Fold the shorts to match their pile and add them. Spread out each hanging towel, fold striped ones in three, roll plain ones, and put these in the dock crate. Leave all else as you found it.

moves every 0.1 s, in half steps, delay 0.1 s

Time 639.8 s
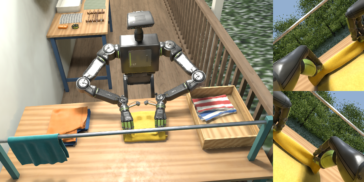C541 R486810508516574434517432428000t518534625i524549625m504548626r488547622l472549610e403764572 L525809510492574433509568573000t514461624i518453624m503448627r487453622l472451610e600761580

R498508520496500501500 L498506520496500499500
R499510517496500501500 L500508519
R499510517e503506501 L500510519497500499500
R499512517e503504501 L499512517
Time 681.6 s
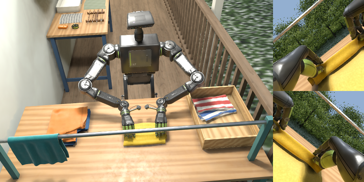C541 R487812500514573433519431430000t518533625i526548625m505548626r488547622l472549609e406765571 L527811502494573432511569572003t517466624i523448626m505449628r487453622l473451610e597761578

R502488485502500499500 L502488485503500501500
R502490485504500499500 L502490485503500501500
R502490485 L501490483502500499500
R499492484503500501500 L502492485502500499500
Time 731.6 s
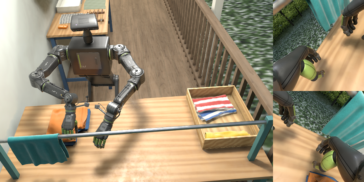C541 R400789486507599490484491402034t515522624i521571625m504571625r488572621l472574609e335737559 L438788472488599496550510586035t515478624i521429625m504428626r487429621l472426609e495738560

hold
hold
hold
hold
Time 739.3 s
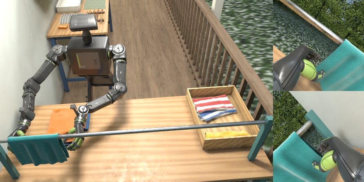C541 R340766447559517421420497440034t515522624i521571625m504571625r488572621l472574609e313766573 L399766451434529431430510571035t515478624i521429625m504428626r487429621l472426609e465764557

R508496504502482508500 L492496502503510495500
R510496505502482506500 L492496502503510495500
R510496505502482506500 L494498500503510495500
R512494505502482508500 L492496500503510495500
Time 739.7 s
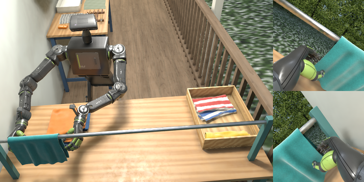C541 R342766448568521430429495429034t515522624i521571625m504571625r488572621l472574609e309758573 L397766451430533436436511576035t515478624i521429625m504428626r487429621l472426609e465762557

R509494503503484510500 L492496502503508497500
R512496505503484510500 L489496504501506497500
R512496505505484509500 L488496502501506497500
R514496504505482509500 L488496502502506499500
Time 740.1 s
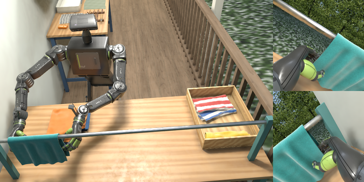C541 R345766448575528440439492421034t515522624i521571625m504571625r488572621l472574609e309746571 L394766451428536441440511579035t515478624i521429625m504428626r487429621l472426609e464760556

R514494504503482510500 L490496501504506499500
R514496506503484510500 L490496501504506499500
R514498506504488507500 L490496503501506497500
R510498505504492505500 L493498504
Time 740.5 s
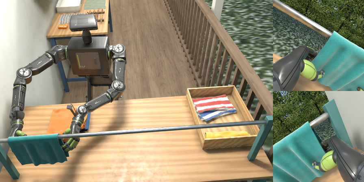C541 R347766448579533449449491414034t515522624i521571625m504571625r488572621l472574609e313736568 L391766451426538445444510582035t515478624i521429625m504428626r487429621l472426609e463758556

L497496503500502500500
R503496503501498502500
hold
hold
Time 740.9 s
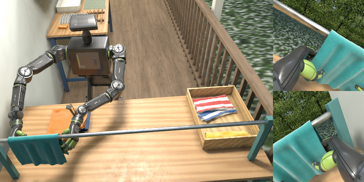C541 R347766448580535452451491413034t515522624i521571625m504571625r488572621l472574609e314735567 L390766451425538446445510583035t515478624i521429625m504428626r487429621l472426609e462758556

hold
hold
R504500505
L505498503
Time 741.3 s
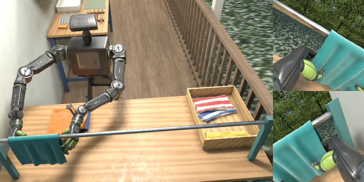C541 R348766449580535452451491413034t515522624i521571625m504571625r488572621l472574609e314735567 L390766451425538446445510583035t515478624i521429625m504428626r487429621l472426609e462758556

hold
hold
hold
hold
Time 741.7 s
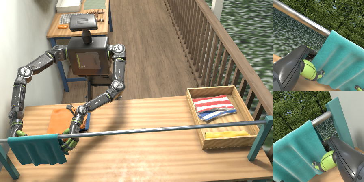C541 R348766449580535452451491413034t515522624i521571625m504571625r488572621l472574609e314735567 L390766451425538446445510583035t515478624i521429625m504428626r487429621l472426609e463758556

hold
hold
hold
R502502508 L502500508
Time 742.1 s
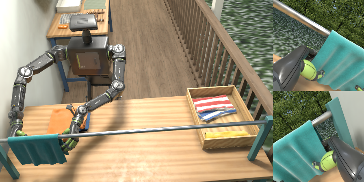C541 R348766449580535452451491413034t515522624i521571625m504571625r488572621l472574609e314735567 L390766451425538446445510583035t515478624i521429625m504428626r487429621l472426609e463758556

R503506510 L501506510503500501500
R502512512503500501500 L502514512
R502516514 L502516514503500501500
R503518516504498499500 L502518514503500501500
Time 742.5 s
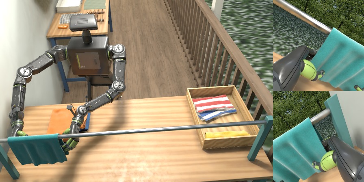C541 R348769450580536452451492413034t515522624i521571625m504571625r488572621l472574609e312736568 L390769453425539446445508583035t515478624i521429625m504428626r487429621l472426609e464760556

R503518516504498499500 L500518515503500503500
R503518516504498501500 L500520515
R502520514 L502520514503500501500e503506501
R502518514503500501500 L502518514504500501500
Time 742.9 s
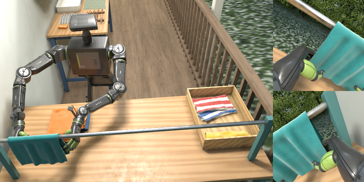C541 R348774453581537454453494412034t515522624i521571625m504571625r488572621l472574609e310737569 L390774456424539447445506583035t515478624i521429625m504428626r487429621l472426609e465763557

R503518516504500501500 L502518514
R503518516504498499500 L500520515503500501500
R502518514502498499500 L500518515503500503500
R502518514503498501500 L500518515503500503500
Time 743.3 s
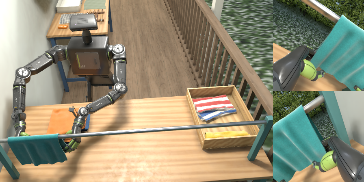C541 R348778456581538456453497412034t515522624i521571625m504571625r488572621l472574609e309739570 L390778458424539448444503583035t515478624i521429625m504428626r487429621l472426609e466766558

R502518514504498501500 L500518515503500501500
R502512514 L502514512503498501500
R504508511 L502508508
L502504506
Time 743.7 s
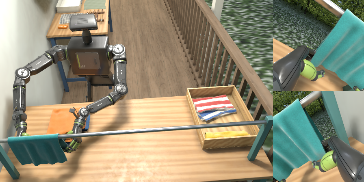C541 R348782458581539457454498411034t515522624i521571625m504571625r488572621l472574609e307740571 L390782460424539448444501583035t515478624i521429625m504428626r487429621l472426609e467768559

L501500504
R501498502
hold
hold
hold
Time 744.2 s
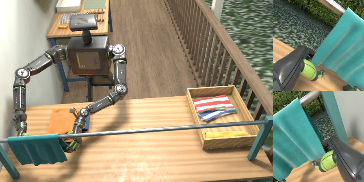C541 R348782458581539457454498411034t515522624i521571625m504571625r488572621l472574609e307740571 L390782460424539448444501583035t515478624i521429625m504428626r487429621l472426609e467769559

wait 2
Rt500505500i500497501m500495500r500495500l500495500 L503496501t500495500i500504500m500506500r500504500l500506500
R503496501
R502494499i500496500m500495500r500495500l500495500 L504496501t500495500i500504500m500506500r500504500
Rt500504500i500494500m500495500r500495500l500495500 L504496499t500495500i500504500m500506500r500504500l500505500
R503494501t500504500i500494500m500495500r500495500l500494500 L506496498t500496500i500504500m500506500r500504500l500505500
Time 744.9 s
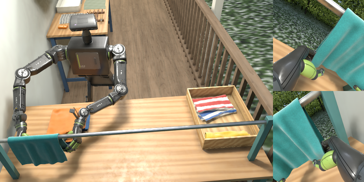C541 R348782457581539457454498411023t515527624i521567626m504565625r488566622l472568609e308740571 L390782460424539448444501583023t515472624i521434625m504435626r488433621l472433609e467768559

R500496500t500504500i500494500m500495500r500495500l501494500 L504496501t500496500i500504500m500506500r500504500l500505500
R500496500t500504500i500494500m500494500r500495500l501494500 L504496501t500496500i500504500m500506499r500504500l500505500
Rt500504500i500494500m500494500r500495500l500494500 L504496501t500496500i500504500m500506499r500504500l500505500
R501494502t500504500i500494500m500494500r500495500l500495500 L504496501t500495500i500504500m500506500r500504500l501505500
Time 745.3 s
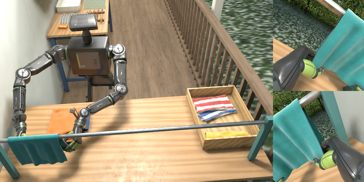C541 R347782457581539457454498411011t515532624i521559626m504558626r488559622l473560609e308740571 L390782459424539448444501583011t515467624i521439625m504443625r488438621l472439609e467768559

R500494500t500504500i500493500m500494500r500495500l500494500 L504494501t500495500i500505500r500504500l501505500
Rt500504500i500493500m500494500r500495500l500494500 L504494499t500495500i500505500m500505500r500504500l500505500
R503496501t499504500i500493499m500494500r500495500l500494500 Lt500495500i500505500m500505500r500504500l500505500
Rt499505500i500493498m500494499r500495500l500494500 Lt500495500i500505500m500505500r500504500l500505500
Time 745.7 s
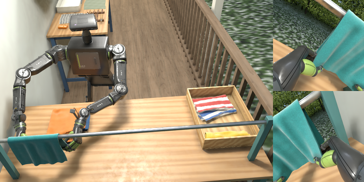C541 R347781456581539457454498411001t515536625i521552626m504551626r488553622l472553610e309739570 L391781459424539448444501583002t515463625i521444626m504448626r487443621l472445609e467767559

Rt500506499r500495500 Lt500494500i500506500m500505500r500505500l500505500
Rt500504499i500496499m500498499r500495500 Lt500492499i500506499r500505500l500504500
Rt502518494i499489496m501494497 Lt500495498i500507498r500505500
Rt504532486i497481492m501490495 Lt501486496i499507498m501506497r500505500
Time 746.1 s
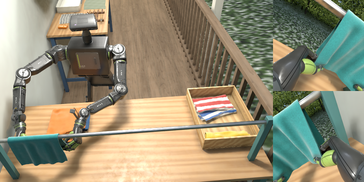C541 R347781456581539457454498411000t515536625i522551626m504549626r487547622l472549610e309739570 L391781459424539448444501583000t515463626i522447626m504450627r487449622l472451609e467767559

Rt505542477i496476488m502488493 Lt503472488i498514494m501510494r500504500
Rm502488493 Lt505459479i497520490m501513492
Rm503489494 Lt506456476i497522489m501514492
hold
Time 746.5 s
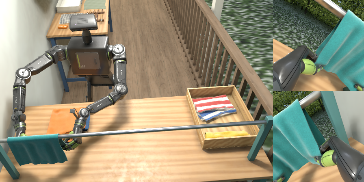C541 R347781456581539457454498411000t514539624i522549625m504548625r487547622l472549610e309739570 L391781459424539448444501583000t515460625i522448626m505450627r487453622l472451609e467767559

hold
Rt506539479
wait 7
Re504510499 Le496500499
Re501514502
